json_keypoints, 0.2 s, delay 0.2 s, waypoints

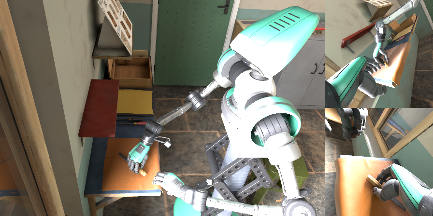R 471 55 16, 2 1 -100, 67 74 2, 15, tips 16 31 124, 21 63 126, 4 61 125, -13 57 121, -27 58 109. L 361 191 74, 31 -36 -88, -57 67 -47, 54, tips 14 -12 124, 21 -81 125, 4 -82 125, -13 -82 122, -27 -85 109. Base. Camera 488 904 1063, -9 -78 -62, -100 6 7
{"right": {"points": [469.0, 54.0, 136.3, 459.3, 41.7, 16.0, 483.0, 68.1, 16.6], "thumb": [15.6, 31.5, 123.7], "index": [21.0, 63.1, 125.6], "middle": [3.9, 60.8, 125.2], "ring": [-12.9, 57.2, 121.4], "little": [-27.5, 57.9, 109.2]}, "left": {"points": [323.7, 234.4, 179.9, 339.7, 216.3, 56.6, 382.4, 166.7, 91.9], "thumb": [14.5, -12.3, 124.1], "index": [21.0, -81.4, 125.2], "middle": [4.1, -82.0, 124.9], "ring": [-12.9, -82.1, 121.5], "little": [-27.4, -84.7, 109.2]}, "base": [0.0, 0.0, 0.000]}

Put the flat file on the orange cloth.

{"right": {"points": [469.5, 54.0, 136.7, 457.5, 39.0, 16.4, 484.9, 70.2, 17.0], "thumb": [14.5, 28.8, 123.7], "index": [21.0, 65.1, 125.6], "middle": [3.9, 63.8, 125.2], "ring": [-12.8, 60.6, 121.2], "little": [-27.5, 60.9, 109.2]}, "left": {"points": [324.2, 233.7, 179.7, 339.6, 216.0, 56.3, 382.6, 166.0, 91.4], "thumb": [14.6, -12.0, 124.1], "index": [21.0, -81.6, 125.2], "middle": [4.1, -82.2, 124.9], "ring": [-12.8, -82.3, 121.5], "little": [-27.3, -84.7, 109.3]}, "base": [-0.1, -0.5, 0.000]}
